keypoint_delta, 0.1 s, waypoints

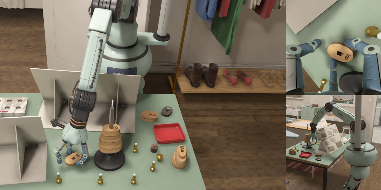R -184 968 908, -20 96 -17, 74 26 61, 59, tips 0 -38 146, 33 19 146, -32 19 146. Base. Camera 991, 5 58 81, 100 -9 0

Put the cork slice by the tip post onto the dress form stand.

R500504500504501502497499497t500502500i498499500m502499500 B501500500
